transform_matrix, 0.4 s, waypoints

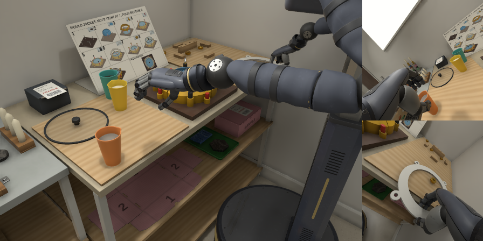R 189 -391 823, -6 2 -100, 97 -23 -6, 22, tips 14 27 124, 25 64 125, 6 64 125, -10 43 56, -22 42 51. L 374 354 1000, 50 7 -87, -86 -11 -50, 44, tips 15 -18 124, 21 -76 125, 4 -77 125, -12 -77 121, -27 -78 109. Base. Camera -28 913 1396, 41 -72 -56, -87 -49 -1
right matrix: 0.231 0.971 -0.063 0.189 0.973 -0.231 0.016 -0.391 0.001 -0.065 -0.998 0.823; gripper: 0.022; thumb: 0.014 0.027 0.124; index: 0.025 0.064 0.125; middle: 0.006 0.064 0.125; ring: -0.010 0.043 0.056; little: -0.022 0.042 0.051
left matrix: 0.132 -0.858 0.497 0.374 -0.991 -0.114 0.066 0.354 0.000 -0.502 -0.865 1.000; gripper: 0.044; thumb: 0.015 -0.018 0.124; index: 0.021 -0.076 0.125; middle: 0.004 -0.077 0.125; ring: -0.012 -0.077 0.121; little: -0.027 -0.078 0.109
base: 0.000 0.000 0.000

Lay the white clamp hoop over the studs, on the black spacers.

right matrix: 0.231 0.971 -0.065 0.190 0.973 -0.231 0.016 -0.390 0.001 -0.067 -0.998 0.835; gripper: 0.007; thumb: 0.024 0.081 0.089; index: 0.019 0.034 0.111; middle: 0.005 0.037 0.110; little: -0.021 0.041 0.051
left matrix: 0.132 -0.857 0.497 0.374 -0.991 -0.115 0.066 0.354 0.001 -0.502 -0.865 1.000; little: -0.027 -0.079 0.109
